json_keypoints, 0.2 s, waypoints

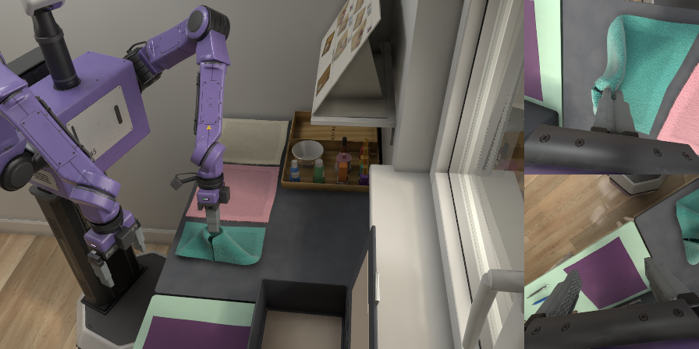R 427 -285 999, 0 0 -100, 0 100 0, 94. L 455 -9 859, 10 -25 -96, -34 90 -27, 5. Base. Camera 1075 -710 1829, -41 63 -66, 87 49 -7
{"right": {"points": [426.8, -284.7, 1119.2, 426.7, -341.6, 999.1, 426.7, -227.6, 999.2]}, "left": {"points": [443.6, 21.5, 975.0, 451.3, 2.2, 856.1, 459.6, -19.9, 862.8]}, "base": [0.0, 0.0, 0.000]}

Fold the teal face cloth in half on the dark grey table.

{"right": {"points": [426.8, -284.7, 1119.2, 426.8, -341.7, 999.2, 426.8, -227.7, 999.2]}, "left": {"points": [430.3, 56.1, 955.9, 443.8, 20.2, 841.5, 451.8, -1.2, 851.9]}, "base": [-0.1, 0.0, 0.000]}
